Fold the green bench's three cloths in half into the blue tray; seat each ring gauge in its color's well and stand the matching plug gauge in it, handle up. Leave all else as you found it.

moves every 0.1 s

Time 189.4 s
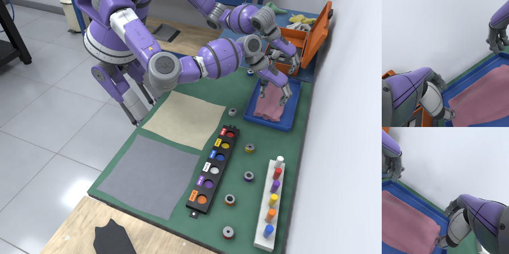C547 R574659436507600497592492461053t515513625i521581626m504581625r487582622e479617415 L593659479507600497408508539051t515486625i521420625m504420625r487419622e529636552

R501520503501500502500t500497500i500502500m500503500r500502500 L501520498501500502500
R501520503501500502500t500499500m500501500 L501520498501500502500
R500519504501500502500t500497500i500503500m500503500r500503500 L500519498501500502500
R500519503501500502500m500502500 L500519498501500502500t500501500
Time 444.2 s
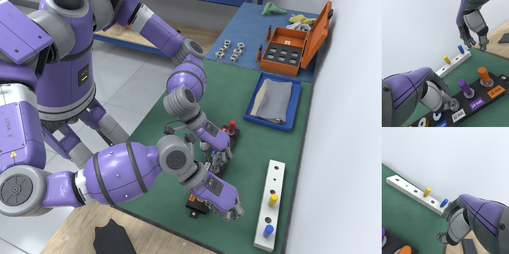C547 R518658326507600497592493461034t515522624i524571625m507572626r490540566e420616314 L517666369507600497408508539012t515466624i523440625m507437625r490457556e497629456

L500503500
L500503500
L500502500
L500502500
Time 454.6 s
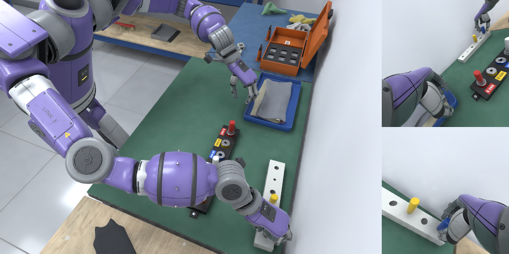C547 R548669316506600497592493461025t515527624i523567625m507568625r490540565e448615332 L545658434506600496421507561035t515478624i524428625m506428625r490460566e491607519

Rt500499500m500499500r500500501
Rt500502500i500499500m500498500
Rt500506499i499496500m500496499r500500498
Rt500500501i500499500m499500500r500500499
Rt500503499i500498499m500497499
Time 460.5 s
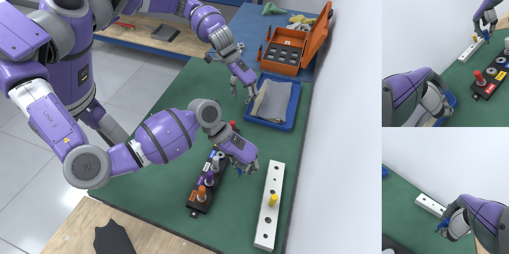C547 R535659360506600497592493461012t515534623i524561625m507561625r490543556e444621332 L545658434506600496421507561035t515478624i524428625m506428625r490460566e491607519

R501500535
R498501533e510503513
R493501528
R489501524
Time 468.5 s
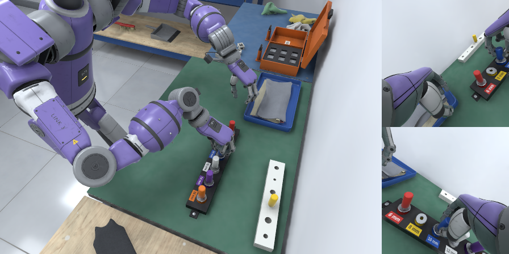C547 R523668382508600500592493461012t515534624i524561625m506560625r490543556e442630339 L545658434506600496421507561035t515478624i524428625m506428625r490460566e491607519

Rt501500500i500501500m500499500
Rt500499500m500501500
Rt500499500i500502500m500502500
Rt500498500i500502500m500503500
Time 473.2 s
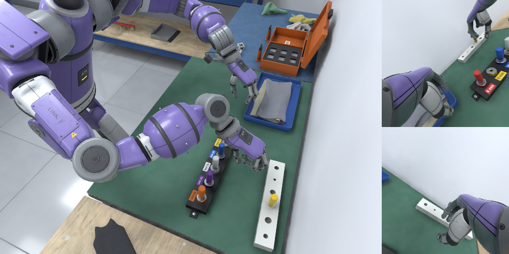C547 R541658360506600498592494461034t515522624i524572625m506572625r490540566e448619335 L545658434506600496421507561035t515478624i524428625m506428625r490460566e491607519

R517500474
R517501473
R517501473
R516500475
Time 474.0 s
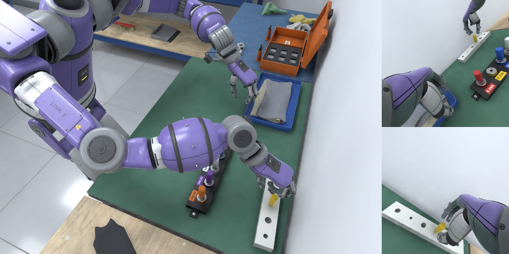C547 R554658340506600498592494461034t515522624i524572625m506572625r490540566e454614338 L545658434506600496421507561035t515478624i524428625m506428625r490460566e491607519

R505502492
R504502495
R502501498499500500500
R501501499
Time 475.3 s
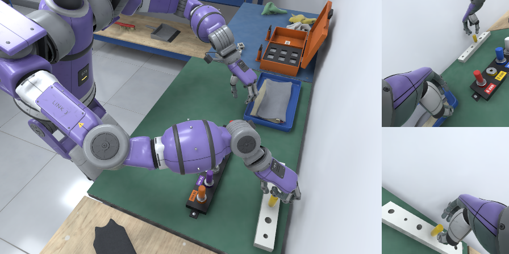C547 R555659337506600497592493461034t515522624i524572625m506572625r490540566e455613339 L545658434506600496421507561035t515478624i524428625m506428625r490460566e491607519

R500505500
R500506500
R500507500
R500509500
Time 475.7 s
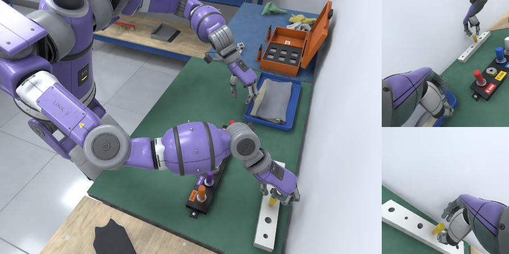C547 R555661337506600497592493461034t515522624i524572625m506572625r490540566e455614339 L545658434506600496421507561035t515478624i524428625m506428625r490460566e491607519

R500510500
R500510500
R500510500
R500510500
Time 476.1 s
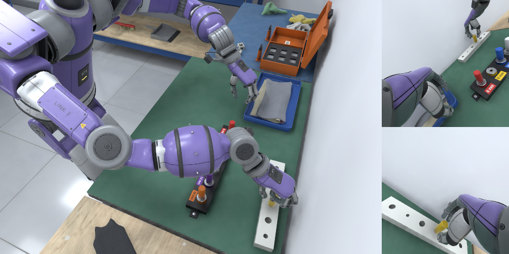C547 R555666337506600497592493461034t515522624i524572625m506572625r490540566e455615341 L545658434506600496421507561035t515478624i524428625m506428625r490460566e491607519

R500508500
R500507500
R500505500
R500503500
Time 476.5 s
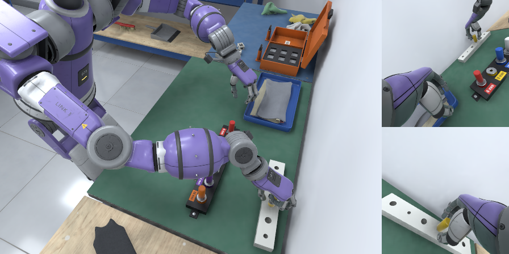C547 R555669337506600497592493461034t515522624i524572625m506572625r490540566e455616342 L545658434506600496421507561035t515478624i524428625m506428625r490460566e491607519

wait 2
Rt500502500i500498500m500498500
Rt500503500
Rt500501500
Rt500503500i500498500m500498500
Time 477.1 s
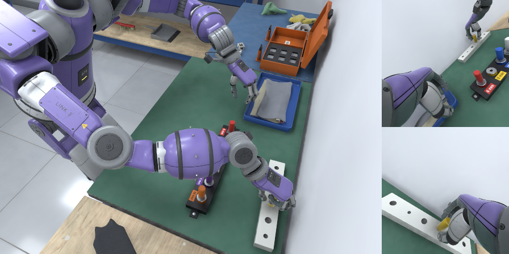C547 R555669337506600497592493461030t515524624i524570625m506570625r490540566e455617342 L545658434506600496421507561035t515478624i524428625m506428625r490460566e491607519

Rt501508499i499496499m500496499r500500498
Rt500499500i499500500m501500500r500500501
Rt500503500i500498500m500498500r500500501
Rt499498501i501500501m500500501
Rt500503500i500499500m500498500
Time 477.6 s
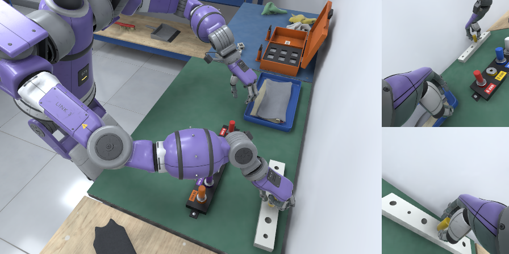C547 R555669337506600497592493461025t515528624i524567626m506567625r490540566e455617342 L545658434506600496421507561035t515478624i524428625m506428625r490460566e491607519

Rt500499500m500499500
Rt500501500i500497500m500497500
Rt500503500i500498500m500498500
Rt500501500
Rt500502499i500498499m500498499
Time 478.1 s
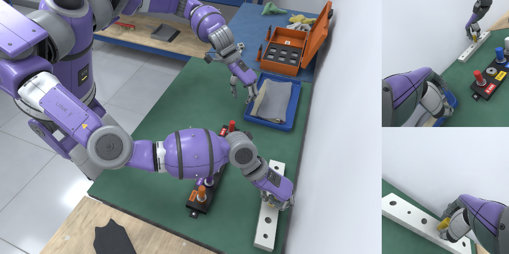C547 R555669337506600497592493461020t515530624i523565625m506565625r490540566e455617342 L545658434506600496421507561035t515478624i524428625m506428625r490460566e491607519

Rt500501500i500497500m500497500
Rt500502500i500499500m500499500
Rt500506499i500498500m500498499r500500498
Rt500499500i500501500m500500501r500499500
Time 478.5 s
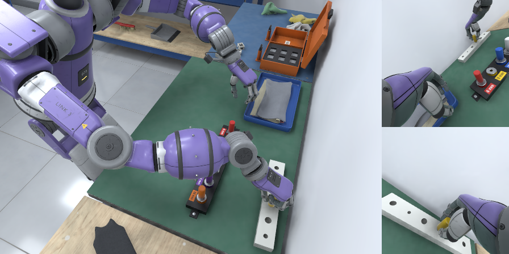C547 R555669337506600497592493461015t515533624i524563625m506562625r490540565e455617342 L545658434506600496421507561035t515478624i524428625m506428625r490460566e491607519

Rt500503499i500498499m500498499
Rt501508498i499495499m500495499r500501498
Rt501512496i499493498m500493497r500500497
Rt501511497m500495498r500500497
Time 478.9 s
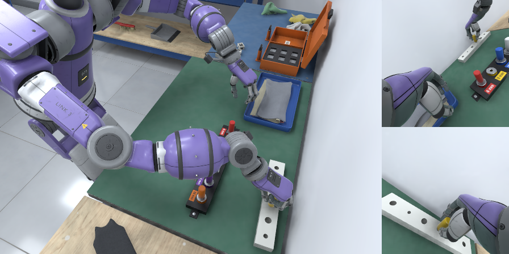C547 R555669337506600497592493461012t515534623i523562625m506560625r490540563e455617342 L545658434506600496421507561035t515478624i524428625m506428625r490460566e491607519

Rt501511497i499494498m500495498r500500497
Rr500500497
Rr500500497
Rr500501497
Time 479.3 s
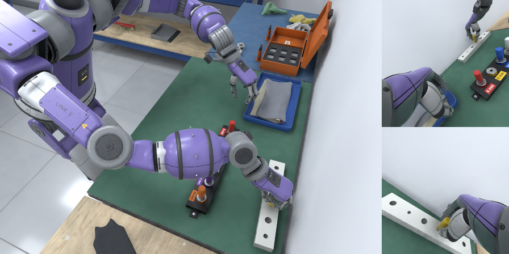C547 R555669337506600497592493461012t515534623i523562625m507560625r490540560e455617342 L545658434506600496421507561035t515478624i524428625m506428625r490460566e491607519

hold
hold
Rr500501498
hold
hold
Rr500501499
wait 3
R500499500
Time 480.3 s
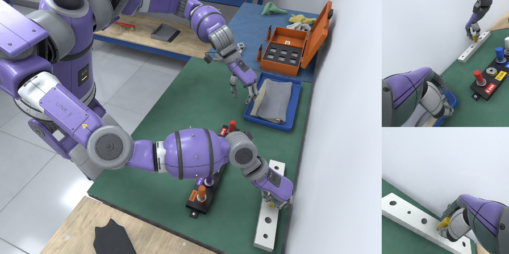C547 R555669337506600497592493461012t515534623i523562625m507560625r490543556e455617342 L545658434506600496421507561035t515478624i524428625m506428625r490460566e491607519

R500497500
R500496500
R500495500e500495496
R500494499
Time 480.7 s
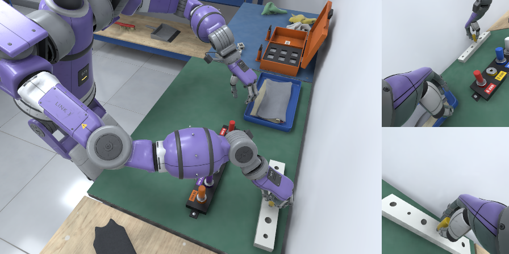C547 R556668338506600497592493461012t515534623i523562625m507560625r490543556e455616341 L545658434506600496421507561035t515478624i524428625m506428625r490460566e491607519

R500493499
R500494500
R500494500
R500494500
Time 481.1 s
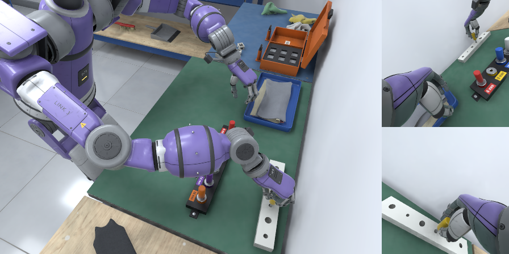C547 R556665337506600497592493461012t515534623i523562625m507560625r490543556e455614340 L545658434506600496421507561035t515478624i524428625m506428625r490460566e491607519

R500494500
R500494500
R500494500
R500493501
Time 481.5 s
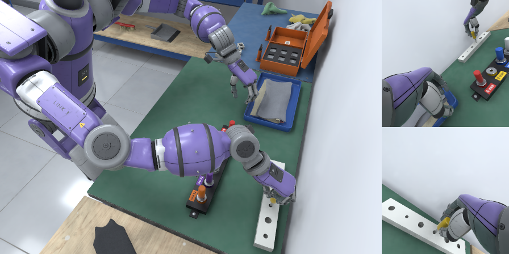C547 R555663337506600497592493461012t515534623i523562625m507560625r490543556e455614339 L545658434506600496421507561035t515478624i524428625m506428625r490460566e491607519

R499494502
R498495504
R495496507
R493496512
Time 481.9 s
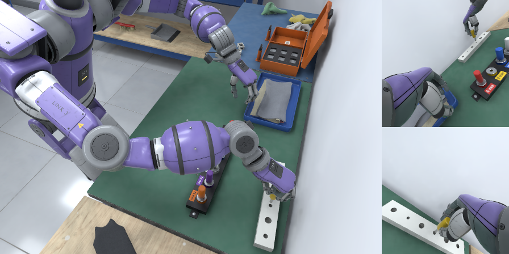C547 R555660339506600497592493461012t515534623i523562625m507560625r490543556e454614338 L545658434506600496421507561035t515478624i524428625m506428625r490460566e491607519

R491497516
R490498520
R490499524
R491500527
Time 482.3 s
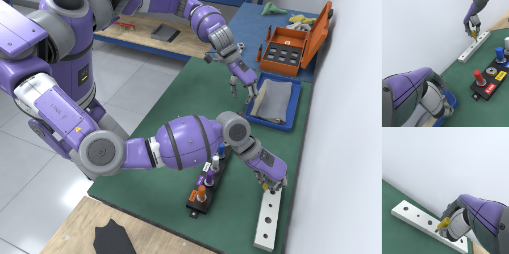C547 R551660347506600497592493461012t515534623i523562625m507560625r490543556e452616337 L545658434506600496421507561035t515478624i524428625m506428625r490460566e491607519

R493500530501500500500
R493500531
R493500532t500511497
R492500532e503503507
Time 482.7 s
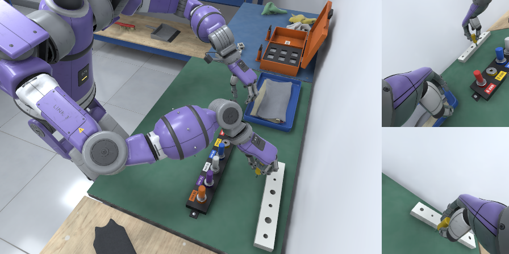C547 R548659360507600498592493461012t515534624i523562625m507560625r490543556e452619340 L545658434506600496421507561035t515478624i524428625m506428625r490460566e491607519

R492500532e504503507
R493500532501500500500e504504509
R493500532e504505511
R493499531e504504512
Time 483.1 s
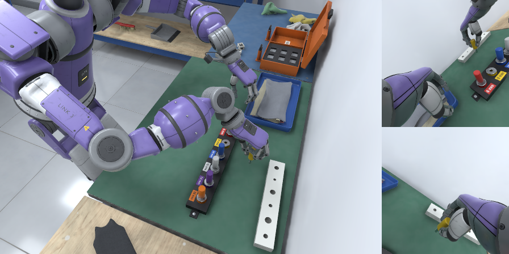C547 R544659373507600498592493461012t515534624i523562625m507560625r490543556e454621343 L545657434506600496421507561035t515478624i524428625m506428625r490460566e491607519

R491501531e504505512
R490501529
R488501526
R486500522
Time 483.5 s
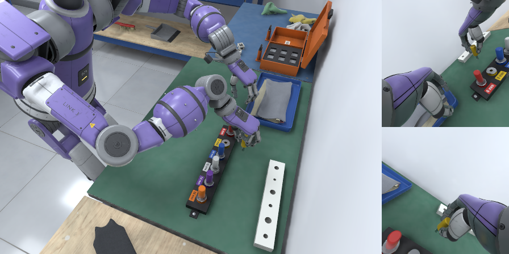C547 R541660384507600498592493461012t515534624i523562625m507560625r490543556e455623348 L545658434506600496421507561035t515478624i524428625m506428625r490460566e491607519

R484502519
R484502515
R486503512
R488503509
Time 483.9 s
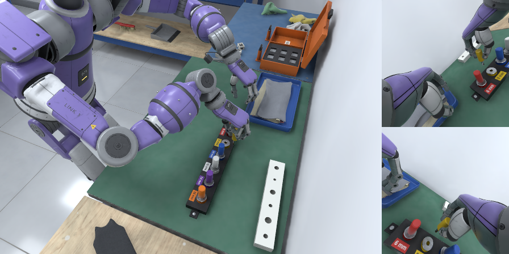C547 R534661392507600499592493461012t515534624i523562625m507560625r490543556e454626350 L545658434506600496421507561035t515478624i524428625m506428625r490460566e491607519

R489502506
R490502505
R492503504
R493503503e498500497
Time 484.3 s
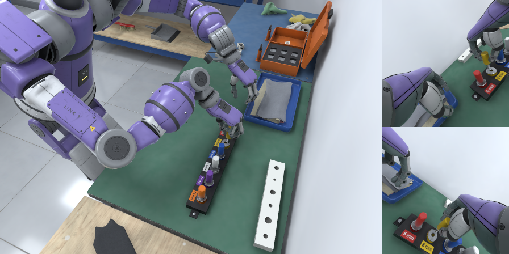C547 R529662394507600499592493461012t515534624i523562625m507560625r490543556e452628350 L545658434506600496421507561035t515478624i524428625m506428625r490460566e491607519

R495502502
R497500501
hold
hold
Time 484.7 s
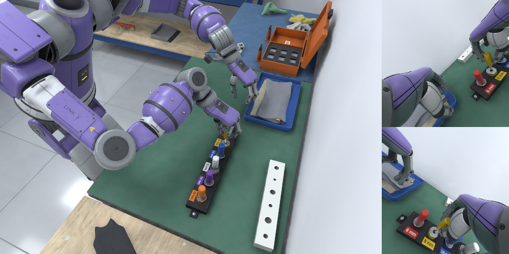C547 R528662395507600498592493461012t515534624i523562625m507560625r490543556e452628349 L545658434506600496421507561035t515478624i524428625m506428625r490460566e491607519

hold
hold
R500500501
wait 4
R500500500
R500501500
hold
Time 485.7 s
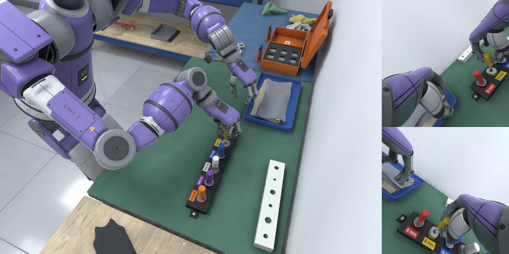C547 R528662395507600499592493461012t515534624i523562625m507560625r490543556e452628349 L545658434506600496421507561035t515478624i524428625m506428625r490460566e491607519

R500501500t501512496i500494499m499496499
R500501501501500499500
R500502501m499495498
Rt502512496i499493498m500494498
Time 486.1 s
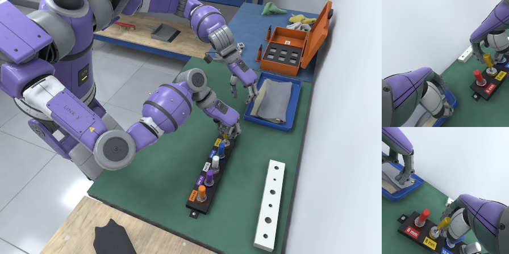C547 R528663395507600499592493461012t515534623i524562625m506561625r490543556e452628349 L545658434506600496421507561035t515478624i524428625m506428625r490460566e491607519

R500501500
hold
hold
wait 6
Ri498492497
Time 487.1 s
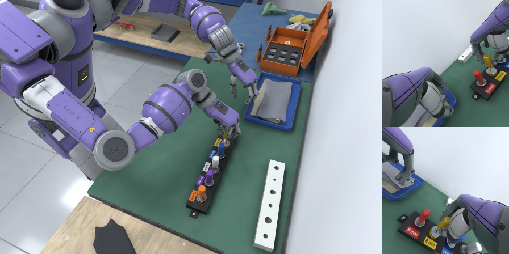C547 R528663395507600499592493461011t515534623i525562625m506560625r490543556e452628349 L545658434506600496421507561035t515478624i524428625m506428625r490460566e491607519

R501500500
hold
hold
R500501500
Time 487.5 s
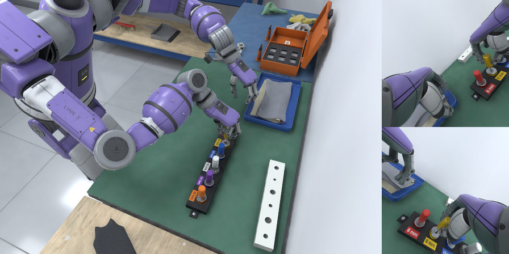C547 R528663395507600499592493461011t515534623i524561625m506560625r490543556e452628349 L545658434506600496421507561035t515478624i524428625m506428625r490460566e491607519

hold
hold
R500501500
R500502500
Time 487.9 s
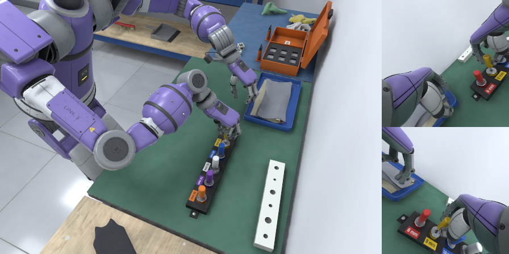C547 R528664395507600499592493461011t515534623i524561625m506560625r490543556e452628349 L545658434506600496421507561035t515478624i524428625m506428625r490460566e491607519

R500502500
hold
R500501500
R500502500
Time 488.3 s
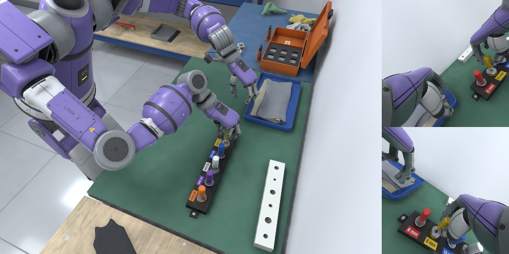C547 R528664395507600499592493461011t515534623i524561625m506560625r490543556e452629349 L545658434506600496421507561035t515478624i524428625m506428625r490460566e491607519

hold
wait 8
R500501500
R500502500
R500502500
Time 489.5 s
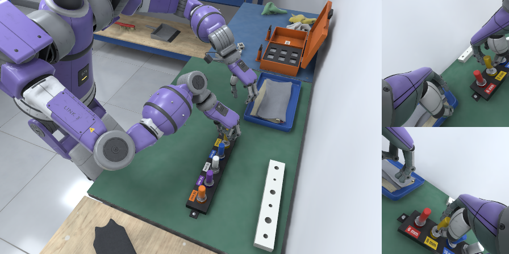C547 R528665395507600499592493461011t515534623i524561625m506560625r490543556e451629349 L545658434506600496421507561035t515478624i524428625m506428625r490460566e491607519

R500502500
R500503500
R500503500
R500503500t503512497i498491498
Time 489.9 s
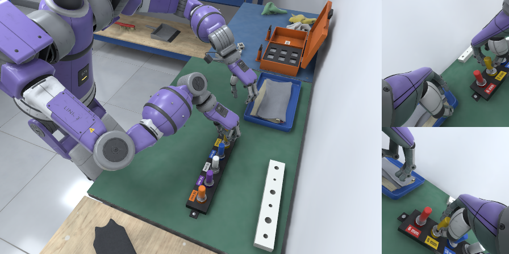C547 R528666395507600499592493461011t515534623i524561625m506560625r490543556e451629349 L545658434506600496421507561035t515478624i524428625m506428625r490460566e491607519

R500503500
R500503500
R500502500
R499502500
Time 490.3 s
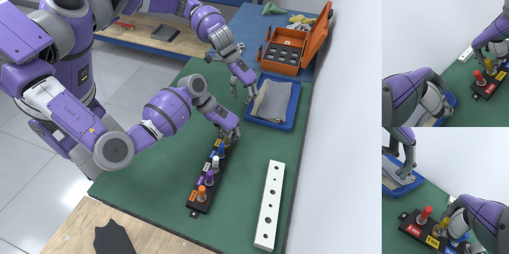C547 R528667395507600499592493461011t516534624i524561626m506559625r490543556e451630350 L545658434506600496421507561035t515478624i524428625m506428625r490460566e491607519

R499502500
R500502500
R500502500
R500502500
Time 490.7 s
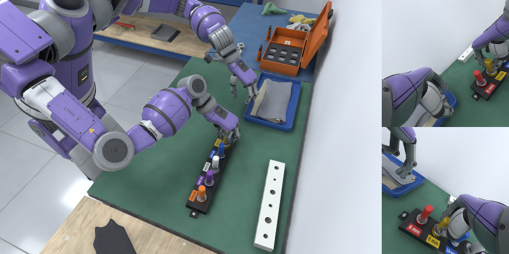C547 R528668395508600499592493461011t516534624i524561626m506559625r490543556e450630350 L545658434506600496421507561035t515478624i524428625m506428625r490460566e491607519

hold
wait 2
Rt501513496i498491497m500496499
hold
hold
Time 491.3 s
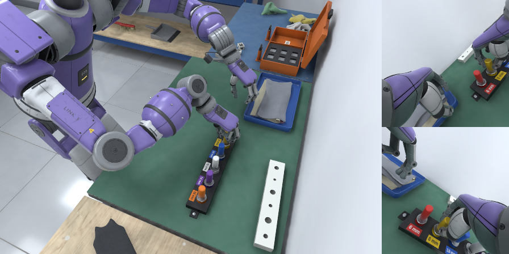C547 R528668395508600499592493461011t516534624i524561626m506559625r490543556e450630350 L545658434506600496421507561035t515478624i524428625m506428625r490460566e491607519

R500501500
Rt501506498i499496498m500498499
Rt501500500i501500500m500499500
Rt500499500i500501500m500501500
Rt500499500i500502500m500502500
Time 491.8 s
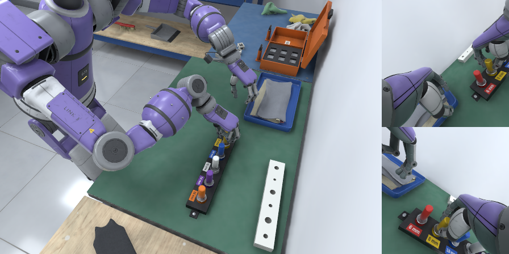C547 R528668395507600499592493461014t516532624i524563626m506560626r490543556e450630350 L545658434506600496421507561035t515478624i524428625m506428625r490460566e491607519

R500500500t500498500i499502500m500503500
hold
Rt500496500i500503500m500505500r500500501
Rr500499505
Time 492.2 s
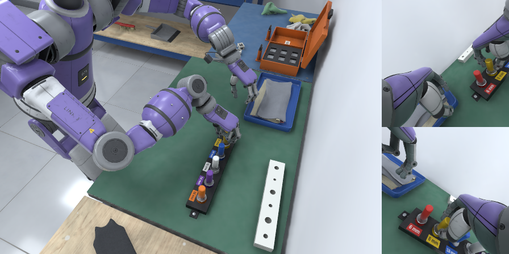C547 R528668395507600499592493461019t516530624i524565626m506563626r490543556e450630350 L545658434506600496421507561035t515478624i524428625m506428625r490460566e491607519

Rt499498500r500497506
Rr500498507
Rt499497500i500503500m500503500r500499505
Rr500500504
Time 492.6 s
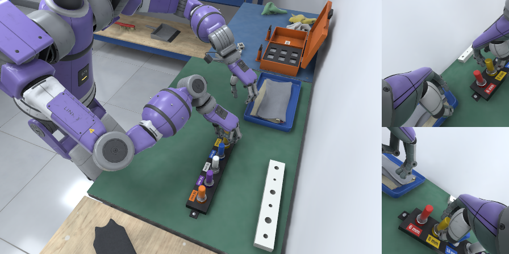C547 R528668395507600499592493461026t515527624i524568626m506568625r490540564e450630350 L545658434506600496421507561035t515478624i524428625m506428625r490460566e491607519

Rt500497500i500502500
hold
Rt500497500i500502500m500502500
hold
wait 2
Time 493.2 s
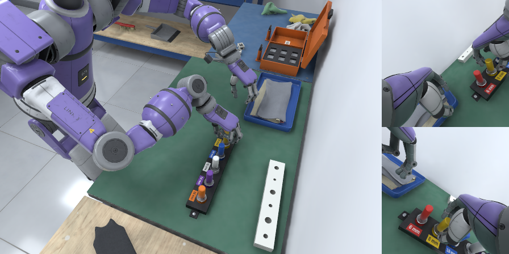C547 R528668395507600499592493461034t515522624i524571626m506571626r490540566e450630350 L545658434506600496421507561035t515478624i524428625m506428625r490460566e491607519

Rt500499500i500501500m500501500
R500498500
R500496500
R500492500
R500490500 L500499501t500501500i500499500
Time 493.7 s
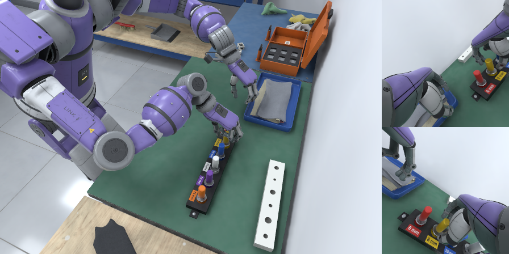C547 R528666395507600499592493461035t515522624i524572626m506572626r490540566e451630350 L545658434506600496421507561035t515478624i524428625m506428625r490460566e491607519

R500488500 L499499502
R500487500 L497497503t500503500i500497500m500497500
R500487500 L495495505
R499487500t500499500i500501500m500501500 L493493507t500505500i500496500m500495500
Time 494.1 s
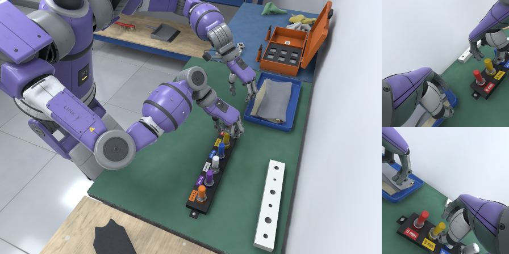C547 R528661395507600499592493461035t515522624i524572626m506572626r490540566e452628349 L544656436506600495421507561041t514481624i524425625m506425625r490460566e490606521

R498487500e504493497 L492493508
R496487499499500500500t501497500i500503500m500503500 L492494509500499500500t501505500i500496500m500496500
R493488498499500501500 L492495510500498501500t501504500i500496500m500496500
R491489497499500501500t500495500i500504500m500505500 L491496511500497501500t500504500i500496500m500496500
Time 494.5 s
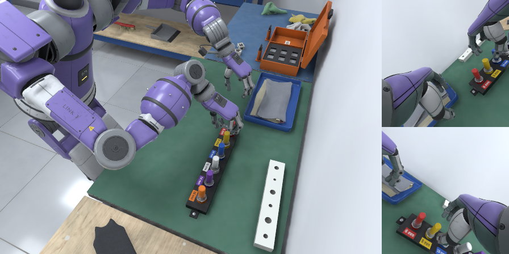C547 R526655395507600499592493461041t515519624i524575626m506575626r490540566e453626348 L540653440505600495420507560051t515486624i524420625m506420625r490460566e487603524

R489489496499500501500t500496500 L491497511500496500500t500505500i500495500m500495500
R487491495t500496500i500504500m500504500 L491497511500496500500
R485494495t500496500i500504500m500504500 L492497511500496500500t500506500i500494500m500495500
R484497494t500496500i500504500 L492498511500496500500t500504500i500496500
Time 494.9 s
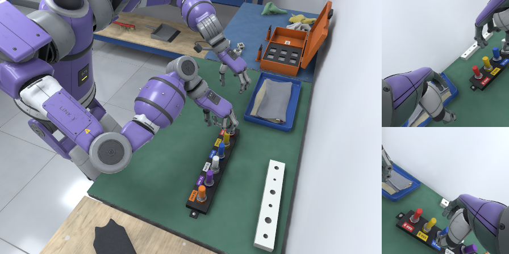C547 R520652393507600498592493461051t515514624i524580626m506580626r490540566e451626345 L537652444506600496417508555063t515492624i524414625m506414625r490460566e484600529

R484498493t500495500i500505500m500505500 L492498511501496500500t500506500i500494500m500494500
R484498493 L491497511501496500500t500503500i500497500m500497500
R484499493t500494500i500506500m500506500 L491497511500496500500t500506500i500494500m500494500
R484499493t500496500i500503500m500503500 L492498511500496500500t500504500i500497500m500496500
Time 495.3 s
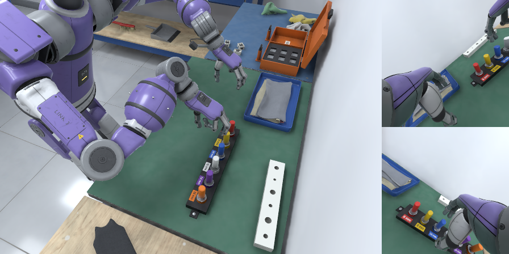C547 R513651390507600498592493461062t515508624i524586626m506586626r490540566e447627341 L533651449507600496414508550074t515498625i524408625m506408625r490460566e480596532

R484498493499500500500t500494500i500506500m500506500 L492498511500496501500t500507500i500494500m500493500
R484498493i500503500m500503500e492498489 L492497511500496501500t500504500m500496500
R484499493t500494500i500506500m500506500 L491497511500496500500t500506500i500494500m500494500
R484499493 L491498511500496500500
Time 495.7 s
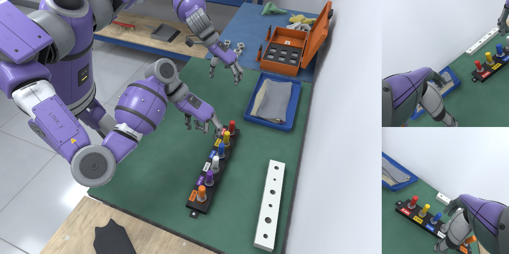C547 R507650387507600497592492461074t515502624i524592626m506592626r490540566e443627336 L529650454507600497411507545088t515505625i524402625m506402625r490460566e477592535

R484499493t500493500i500506500m500507500 L491498511500496500500t500506500i500497501m500494500
R484498493t500496500m500504500 L493497510500497500500i500497500
R484498493t500494500i500506499m500506499 L494498509500497500500t500505499i500495499m500495500
R484498493 L494499507t500504499m500496500
